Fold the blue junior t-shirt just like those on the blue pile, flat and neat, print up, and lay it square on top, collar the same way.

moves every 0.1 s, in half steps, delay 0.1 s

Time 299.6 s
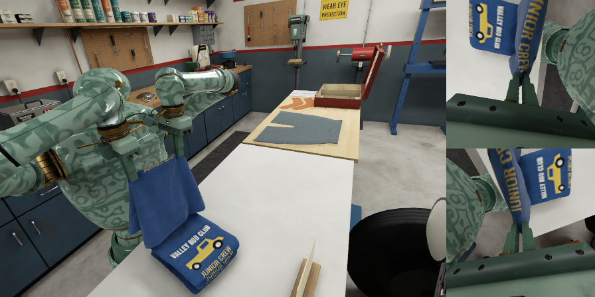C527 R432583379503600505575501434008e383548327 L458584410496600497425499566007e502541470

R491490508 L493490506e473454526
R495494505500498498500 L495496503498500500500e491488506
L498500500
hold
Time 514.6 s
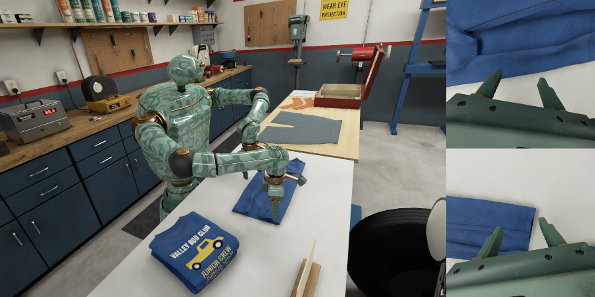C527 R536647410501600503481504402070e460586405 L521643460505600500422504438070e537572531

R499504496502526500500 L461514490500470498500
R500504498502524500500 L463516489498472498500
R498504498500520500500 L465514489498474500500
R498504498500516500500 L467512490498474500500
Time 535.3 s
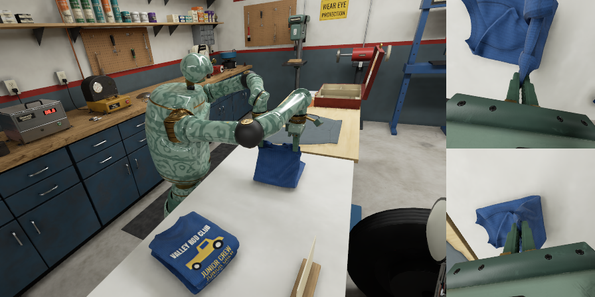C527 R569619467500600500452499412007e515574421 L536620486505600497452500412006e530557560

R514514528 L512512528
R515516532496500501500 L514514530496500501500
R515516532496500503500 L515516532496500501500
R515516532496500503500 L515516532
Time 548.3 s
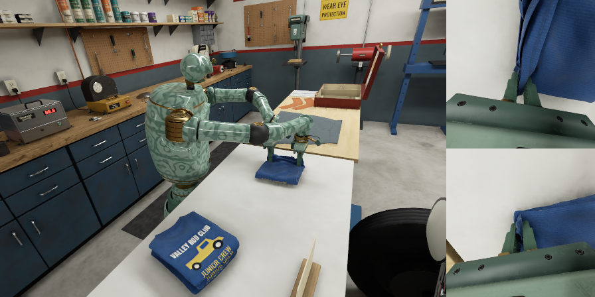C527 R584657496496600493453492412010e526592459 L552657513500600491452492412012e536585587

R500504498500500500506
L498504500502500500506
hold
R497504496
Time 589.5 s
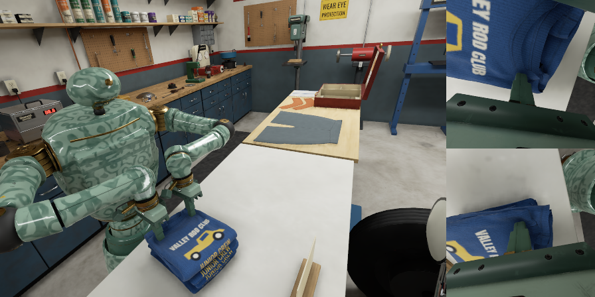C527 R439641379509599493425511566000e378582338 L462642403508599492425511566000e494590470

R493502504 L492502510
R493500504 L493502507
R493498504 L493498507
R493494504 L493494507
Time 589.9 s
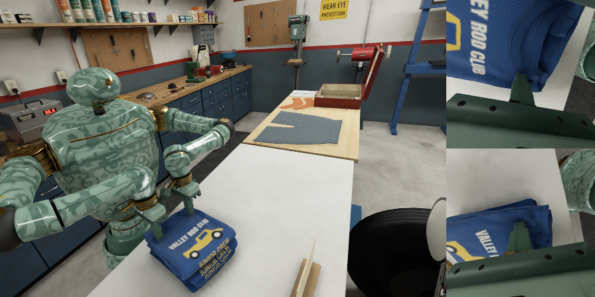C527 R438641379509599493425511566000e378582338 L461642405508599492425511566000e494590471

R495486503 L495488507
R495482503 L495482507
R493478504500500502500 L495478505
R493472504 L495474505502500502500
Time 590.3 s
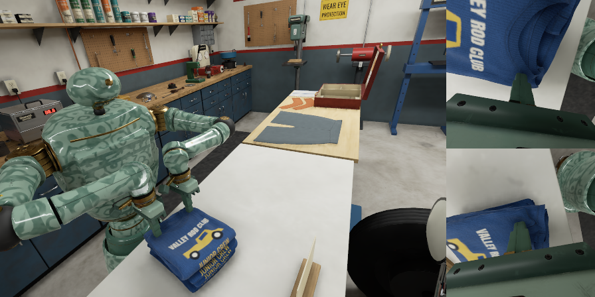C527 R437638380508599493425511566000e378581337 L460639406508599493425511566000e495588471

R492466502502500502500 L497468505
R490462502503500504500 L497462505502500502500
R490460502 L497460507502500502500e500476500
R490462502 L497460507
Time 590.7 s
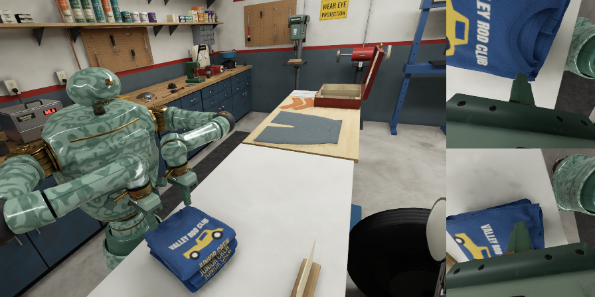C527 R435631380506600494425508566000e377577337 L459632407507600494425509566000e495582471

R492464502500500502500 L497464505500500502500
R492468502502500502500 L497468505
R494476501 L499476504502500502500
R496484501 L498484502
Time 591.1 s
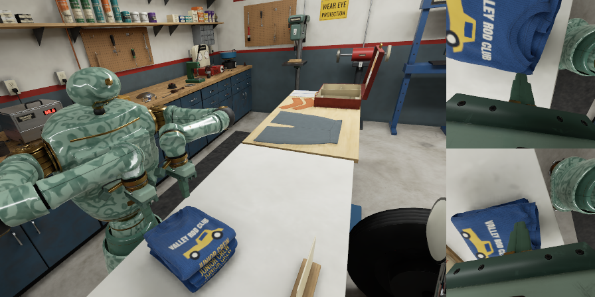C527 R434623381506600495425507566000e376572337 L459624408505600495425508566000e495577471

R498492500 L498492500
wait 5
R500500500
hold
hold
R505500497 L505500495
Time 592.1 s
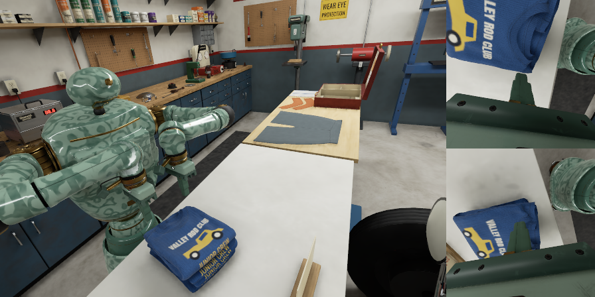C527 R434622380506600495425507566000e375571337 L459623408505600496425507566000e495575471

R514500491 L512500487498500500500
R525500483502500500500 L520500478496500503500
R536500476504500497500 L528502468496500503500
R545502470505500495500 L535502460497500505500
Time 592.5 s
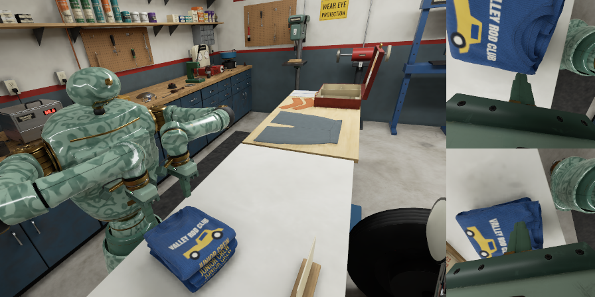C527 R437622378506600496425507566000e376571337 L461623405504600494425507566000e495576471

R552502465505500495500 L539502453495500505500
R556502464505500495500 L545502450495500505500
R558504464507500494500 L546502448495500503500
R560504463507500494500 L546504446493500504500e488528474
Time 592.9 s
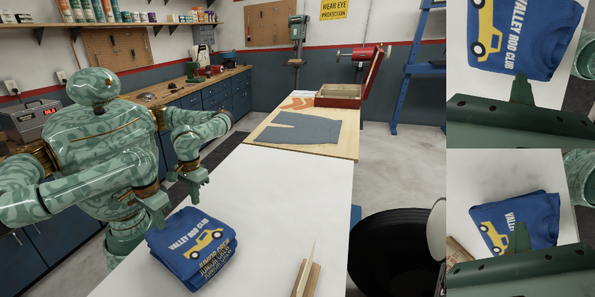C527 R448623371508600500425506566000e379573338 L470624396500600492425505566000e494580467

R556504464507500494500 L542504448493502506500
R551504469505498495500 L539504453493500506500
R546504474505500495500 L532504459493500504500
R540506477505500495500 L527506464495500503500
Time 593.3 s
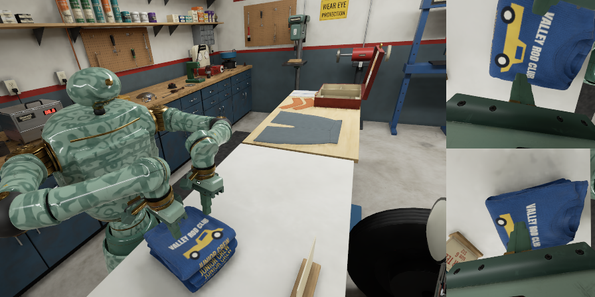C527 R460624363511599506425505566000e384575341 L479625384496599488425505566000e491584461

R537508480 L526508466496500503500
R537512482502500498500 L524510467496500503500
R535514483502500498500 L522512467
R531516483504500497500 L520516469496500501500
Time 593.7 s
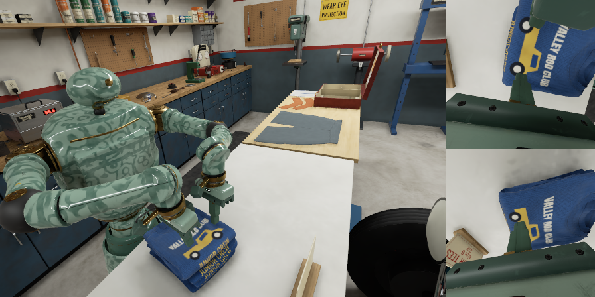C527 R469626358513599509425504566000e390576345 L485627377493599486425504566000e487586456

R528516486504500497500 L517518474496500503500
R520516490504500497500 L514518481496500503500
R513518493 L509516486
R505522497 L505520493498500500500
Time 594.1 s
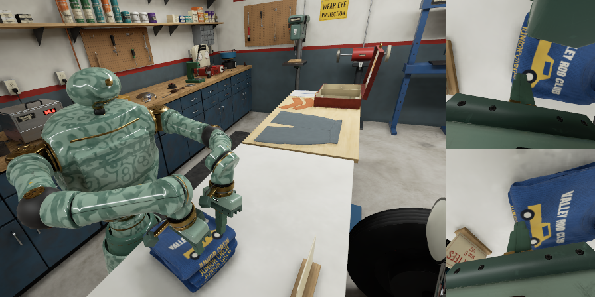C527 R475630355514598512425503566000e395579349 L489631371490598484425503566000e484588450

R502522500500500498500 L500522498
R502524500 L500524500
R500524500 L500524500
R498520500 L498520500
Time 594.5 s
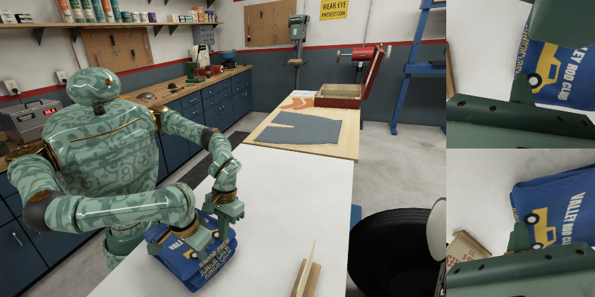C527 R476635354515598512425504566000e395582350 L490636370490598484425503566000e483591450

R498514500 L500514500
hold
hold
R500498502
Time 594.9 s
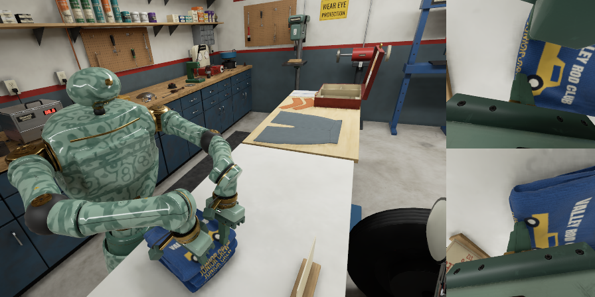C527 R476639354515598512425504566000e395584350 L490640370490598484425503566000e482593450

hold
L498500502
R498504500 L498504502
R498508500 L500508500
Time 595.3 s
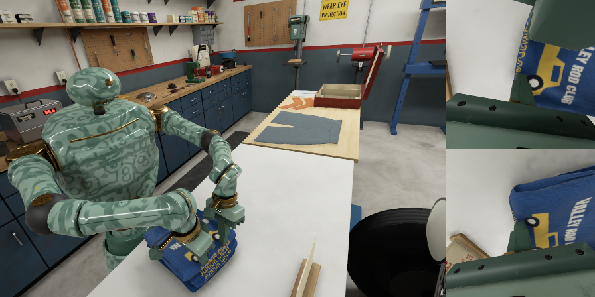C527 R476639354515598512425504566000e395584350 L490639370490598484425503566000e482593450

R500510500 L500510500
R500508500 L498510500
hold
R498502500
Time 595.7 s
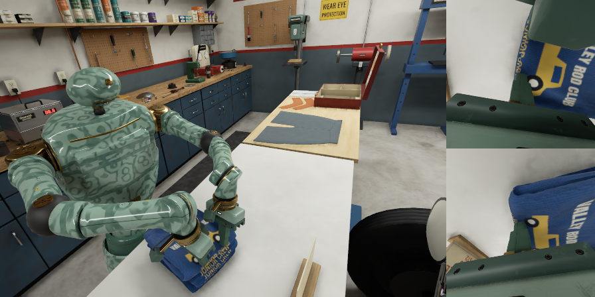C527 R476641354515598512425504566000e395585350 L490642370490598483425503566000e482594450

hold
R500502500
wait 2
L500502500
R500504500
R500506500 L500504500
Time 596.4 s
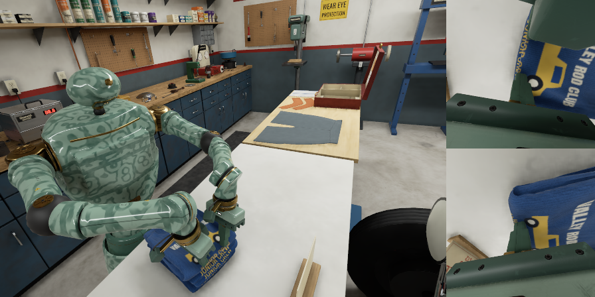C527 R476641354515598512425504566000e395585350 L490642370490598484425503566000e482594450

hold
R498502500 L500500500
R500496500 L500496500
R500490500 L498488500
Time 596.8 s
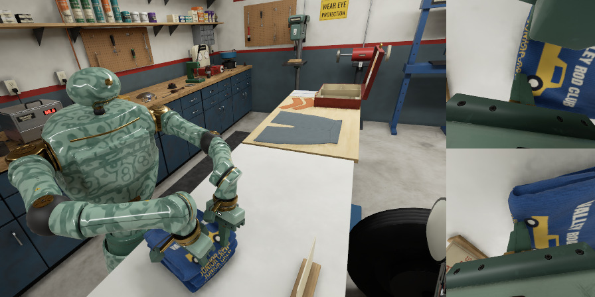C527 R476641354515598512425504566000e395585350 L490642370490598484425503566000e482594450

R498482500 L498480500
R498476500 L500476500
R498472502 L498474500
R500474502 L498474502
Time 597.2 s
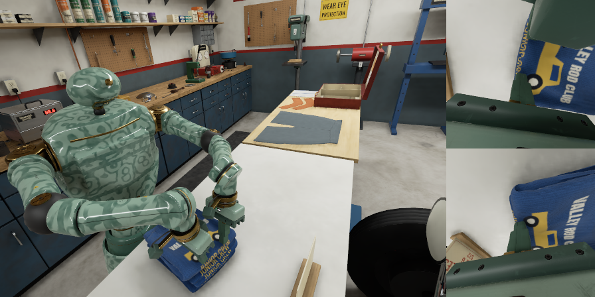C527 R476637354515598512425504566000e395583350 L490638370490598484425503566000e482592450

R500476500 L500474502
R495478497496500503500 L503476505504500497500
R490478492493500507500 L504478509507500494500
R485476489491500508500 L509478514509500492500
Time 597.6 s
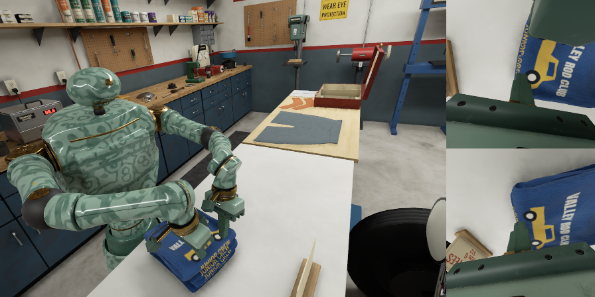C527 R475632354514599510425504566000e395580350 L490633370491599485425503566000e483589449

R481476486491500508500 L513478522509500492500
R480480482491500508500 L515478523509498492500
R480482482493500506500 L515482523507500493500
R483486485495502505500 L512486518505500495500
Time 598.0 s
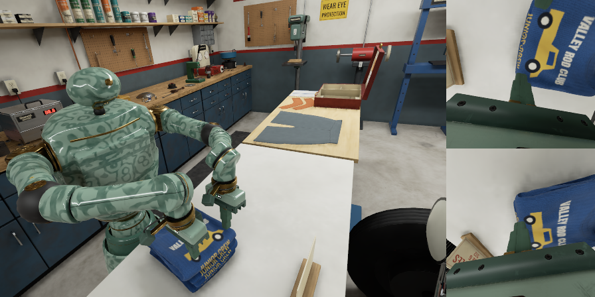C527 R471628350508600504425503566000e395575350 L493628375497600491425504566000e484585450

R488490490496502503500 L509490512
L504494507504500499500
L498498502502500500500
R498498500
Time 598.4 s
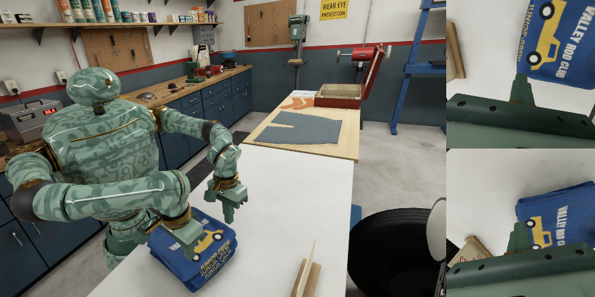C527 R470626348507600502425504567000e394573349 L495626377499600494425503566000e485584451

hold
hold
R500504500 L500504502
R500512502498500500500 L498512502
R498520502 L498520500
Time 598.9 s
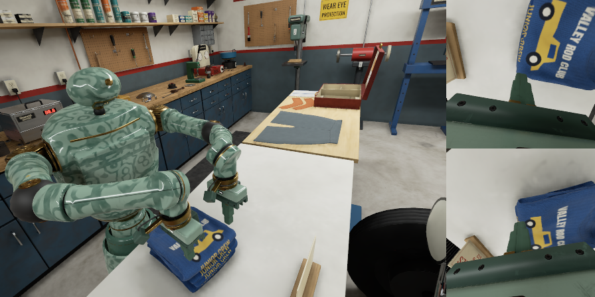C527 R469626348507600502425504567000e394573349 L495627377499600494425504566000e485584451

R498526502 L498526500502500500500
R498530500500500502500 L498530500
R498532500 L498530500
R498528502498500500500 L500528502500500498500
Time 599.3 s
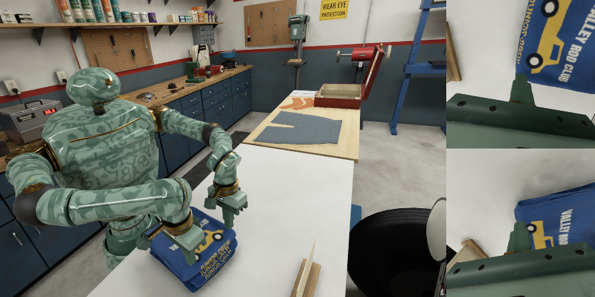C527 R469632348506600501425503566000e394576349 L495633377499600495425503566000e484587451

R498524502 L500524502
R498520500 L498522500
R498518500 L498518500
R500516500 L500516500
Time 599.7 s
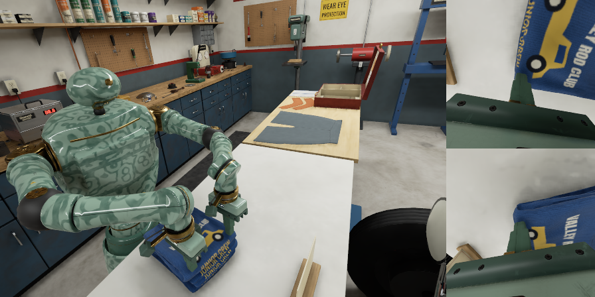C527 R469638348505600500425504566000e394580349 L495639377500600495425504566000e484590451

R500514502 L500514500
R500510502 L498510500
R500506500 L498506500
R498504500
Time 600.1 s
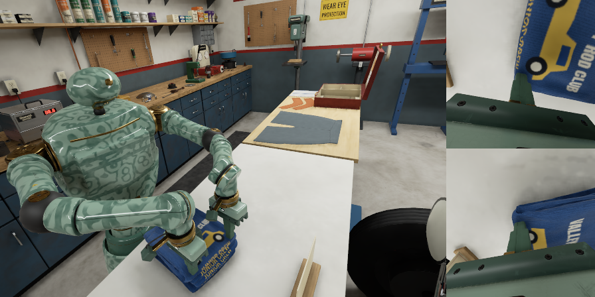C527 R469641348505600500425504566000e394581349 L495642377500600495425504566000e484592451

hold
hold
hold
R500496500 L500496500
R500490500 L500488500
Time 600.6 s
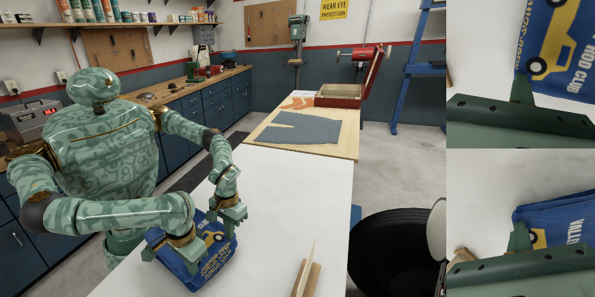C527 R469641348506600500425504566000e394582349 L495642377500600495425504566000e484592451

R498480500 L500480502
R498472502 L498472502
R500468502 L498468500
R498468500 L498466502502500500500
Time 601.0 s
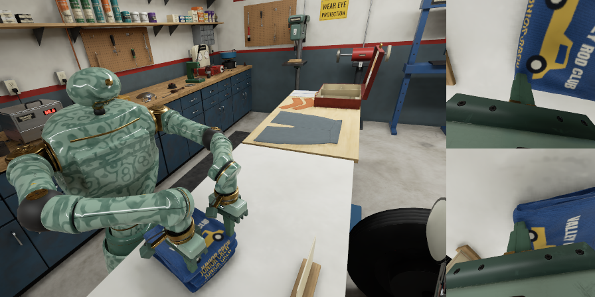C527 R469637348505600500425504566000e394579349 L495638377500600494425504566000e484590451

R494466501498500502500 L497466505
R491466504498500502511 L494468509502500498511
R484464510 L489464517
R476462511498500500514 L484464524502500500512
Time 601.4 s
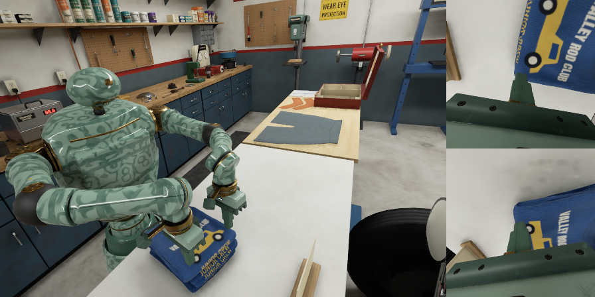C527 R468630349504600500425503566009e394575349 L494631378501600495425504566011e485586452

R468460513 L483460528502500500500
R466462515498500502512 L480462531502500500511
R465462517 L478462533502500500500
R465464517500500502511 L478464533502500500512
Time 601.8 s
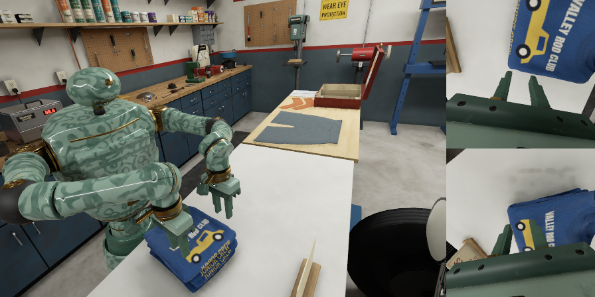C527 R462622351504600498425504566035e388570345 L491623383502600496425504566034e488582457

R466466515500500502500 L478466533
R469470517498500502511 L480472531502500500511
R469474517 L479474529
R469476517500498500512 L477474529502500500512
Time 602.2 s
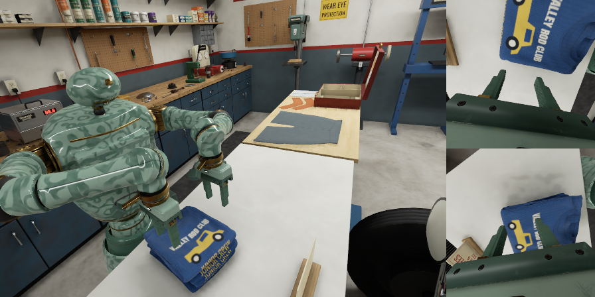C527 R455615355503600498425504567057e383565342 L487616390503600497425504566057e491576462

R467476517 L478476531
R465476519500500502511 L478478531500500502511
R470480521 L477480529500500502500
R473482518 L481482524
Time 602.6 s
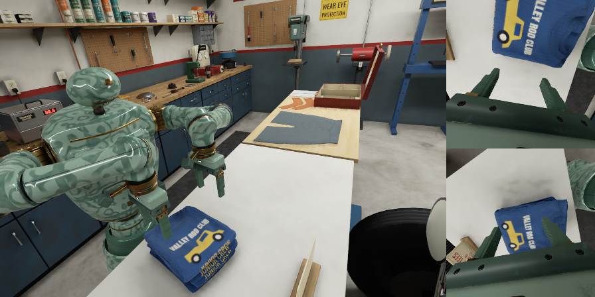C527 R448610359503600497425504566080e378562340 L482611397503600497425504566080e493572468

R478486513 L483486518
R485492507 L488490513
R493496504
hold
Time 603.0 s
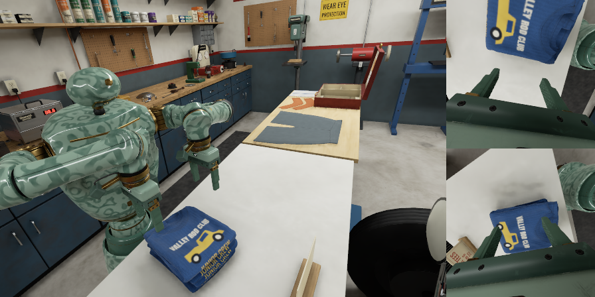C527 R444607362503600498425504566080e375561339 L479608401503600497425504566080e494569471

hold
hold
R496498503 L497498505
R491496504500500500503 L496496511500500500503
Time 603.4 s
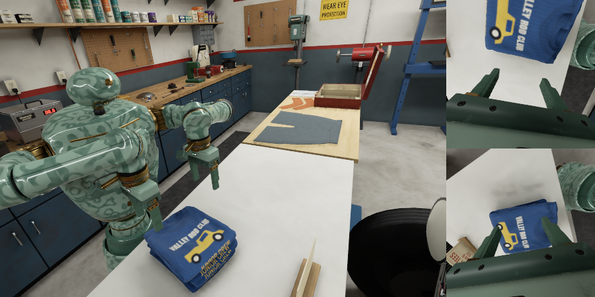C527 R443607362502600498425503566080e375561339 L478608401502600498425503566080e494569471

R480492504 L493492518
R473490506500500500504 L491490524500500500506
R467488507 L486486533
R459484508500500500504 L484484542502500502505
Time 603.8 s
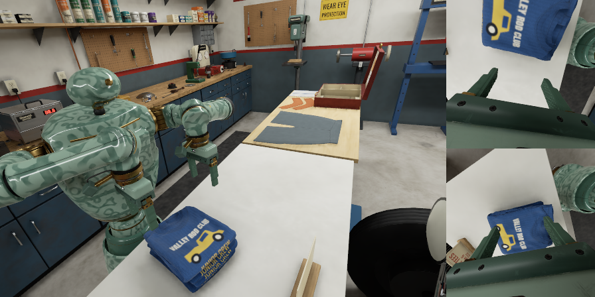C527 R439606363502600498425503566087e372560337 L477606405502600497425503566086e495567474

R451482510 L483482548
R447482511502500502505 L482480551502500502504
R444480514 L481480555
R442478514500500502504 L479478557500500502505
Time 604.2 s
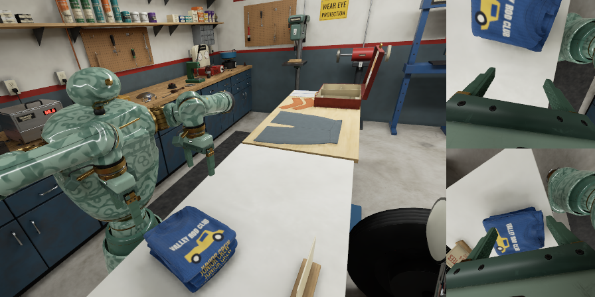C527 R428602365502600499425503566096e365559335 L473602415502600498425502566095e496564482

R439478513500500502500 L477478558
R439478513503500504504 L477478558502500502504
R441480512 L479478555
R445482511500500502504 L482480553502500502503
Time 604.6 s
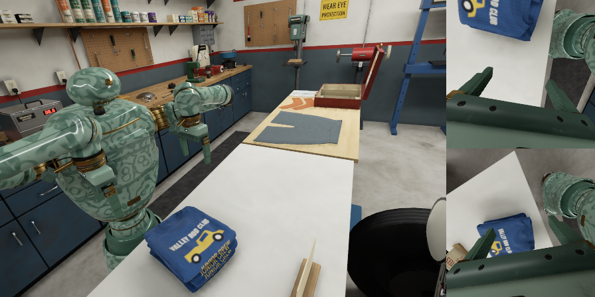C527 R416597368501600499425501566104e355557333 L469598428501600499425502566104e497559492

R449482512500500502500 L484482550e497494533
R455484511 L485484544e496494529
R463486508 L487486535
R471488506 L490488529502500500503
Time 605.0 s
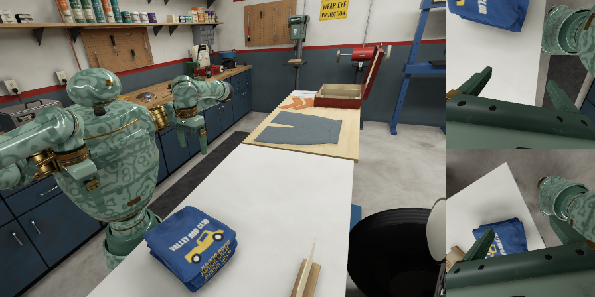C527 R405594370501600500425501566108e347557332 L466594438500600499425501566107e496557501

R480492504 L492492520
R488496502500500502500 L496496511e496490511
R494498501 L499496504500500502500e496490509
hold
